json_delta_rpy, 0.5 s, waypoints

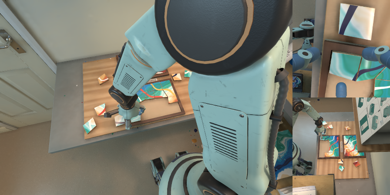R 286 208 66, 2 0 -100, 94 -33 2, 68, tips 0 -42 144, 36 21 144, -36 21 144. Base. Camera 36 194 686, 47 -11 -87, -23 -97 0

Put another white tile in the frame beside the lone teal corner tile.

{"arm": {"position": {"x": 9.9, "y": 68.0, "z": -4.3}, "rotation": {"roll": 0.1, "pitch": 0.8, "yaw": -52.3}, "thumb": {"thumb_x": 0.0, "thumb_y": 0.0, "thumb_z": 0.4}, "index": {"index_x": 0.0, "index_y": -0.1, "index_z": 0.1}, "middle": {"middle_x": 0.2, "middle_y": 0.0, "middle_z": 0.2}}, "base": {"forward": 0.5, "left": 0.4, "turn_left": 0.0}}
